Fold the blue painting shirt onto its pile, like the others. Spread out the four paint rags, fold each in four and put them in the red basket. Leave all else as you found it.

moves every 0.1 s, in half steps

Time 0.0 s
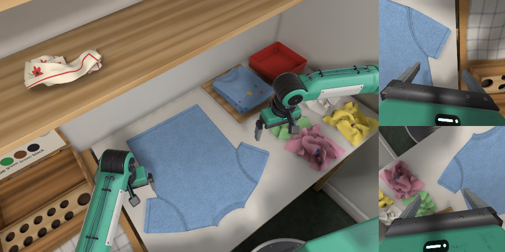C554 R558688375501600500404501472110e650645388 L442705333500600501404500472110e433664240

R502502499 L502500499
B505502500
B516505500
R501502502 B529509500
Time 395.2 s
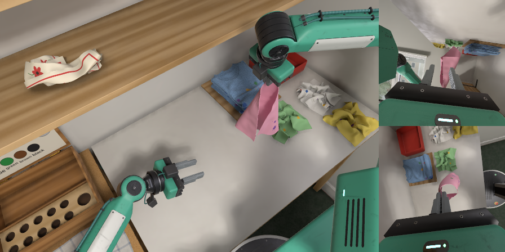C554 R546636387516594531556517419002e631595376 L495683343585532542456499590038e414671234

hold
hold
hold
hold
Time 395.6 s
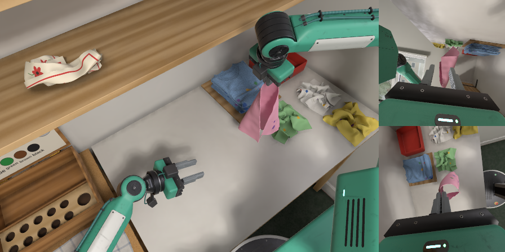C554 R546636387516594531556517419002e631595376 L495683343585532542456499590038e414671234

hold
hold
hold
hold
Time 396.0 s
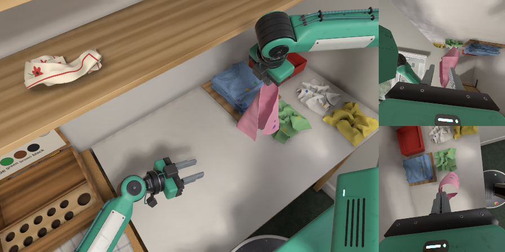C554 R546636387516594531556517419002e631595376 L495683343585532542456499590038e414671234

hold
hold
hold
hold
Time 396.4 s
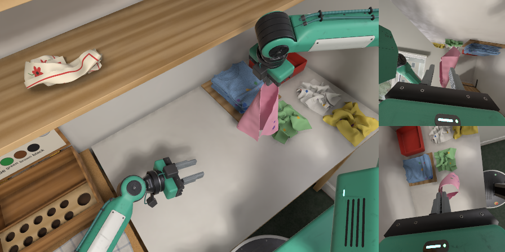C554 R546636387516594531556517419002e631595376 L495683343585532542456499590038e414671234

hold
hold
hold
hold
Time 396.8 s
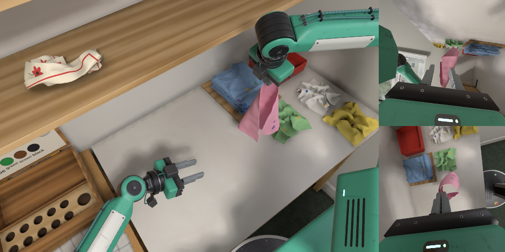C554 R546636387516594531556517419002e631595376 L495683343585532542456499590038e414671234

hold
hold
hold
hold
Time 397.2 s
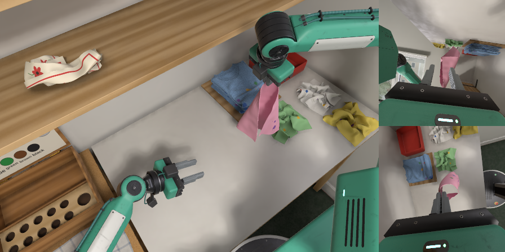C554 R546636387516594531556517419002e631595376 L495683343585532542456499590038e414671234

hold
hold
R503502498500504500500 L507502503500498497500
R506502498500510500500 L512502506500496497500
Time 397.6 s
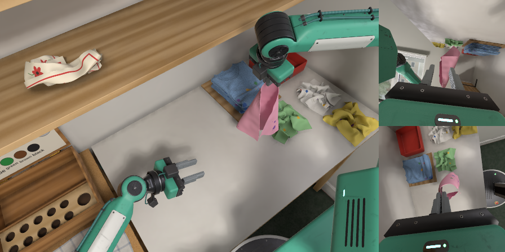C554 R547636386517594531554517418002e631595376 L496683344585530543455500589038e414671234

R508500497500516500500 L520502511500494500500
R509500496500520500500 L525502514500492500500e498490518
R508502494500522500500 L529504516502492499500e499490523
R508502494500522500500 L529504516503492498500e500492524
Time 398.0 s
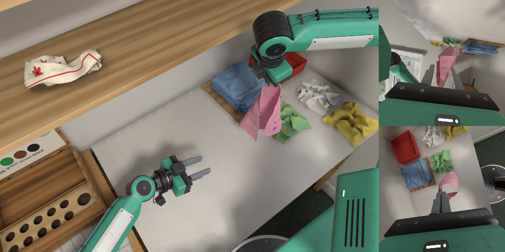C554 R548636386521594528541517411002e630595375 L501684347583530548450500587038e414670237

R511500495500524500500 L529502516502490499500e500490524
R511500495500524500500 L529504516502490499500
R511502495500524500500 L530504518502490499500
R509502496500524500500 L528504519502490499500
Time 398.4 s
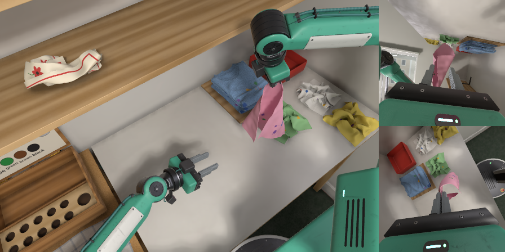C554 R549636385525594524527517405002e629593373 L506684351580528553445499583038e414668242

R509502496500524500500 L528504519502490499500
R508502494500524500500e495490489 L529504516502490499500
R510502493500524500500 L529502516502490499500
R510500493500524500500 L529502516502490499500
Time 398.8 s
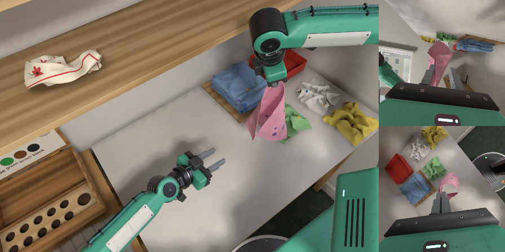C554 R551636384529594519510517402002e628592372 L512685355576527559439499579038e414664248

R511500495500524500500 L529504516500490497500
R509502496500524500500 L529504516502490499500
R509502496500526500500 L527504518502488499500
R509500496500526500500 L528502519502488499500
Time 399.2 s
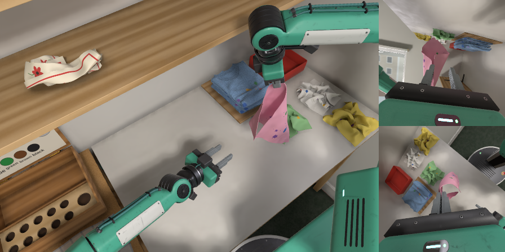C554 R552636383533594513489517402002e628591371 L518685359571524566432500573038e416652257

R511500495501524502500 L529502516502488499500e529416551
R510502493500524500500 L529502516502488499500e531424551
R508502494500524500500 L526504516502488499500e537432552
R508502494500524500500 L527504518502488499500e537440552
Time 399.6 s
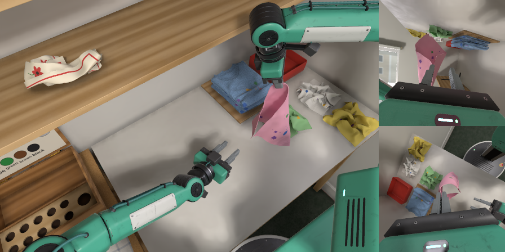C554 R554636382534594507472517406002e628590370 L524686363565523572426500567038e423635268

R509502496500524500500 L527504518502488499500e539448551
R509500496500524500500 L528502515502490499497e537456549
R509500496500522500500 L526502513502490499500e537462545
R507502495500520500500 L524502513502490499500e534470542
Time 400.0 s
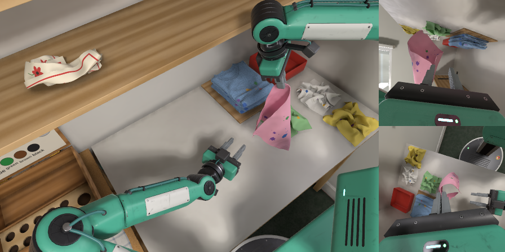C554 R556636382535594501456517412002e629589368 L529686366560521577421500561035e431626278

R505502497500516500500 L518504512503492500500e528478532
R504500495500512500500 L512502506501494502500e519486521
L507502503500496500500e507496510
Le502498503
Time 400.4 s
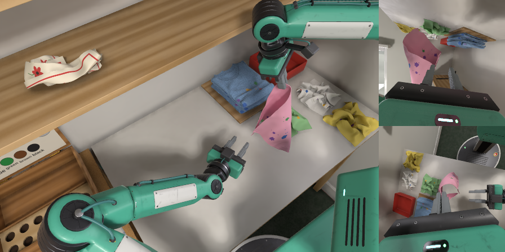C554 R556635381535594499450517415002e629589368 L531686368557521580419500558035e435623284

hold
R502502499
hold
hold
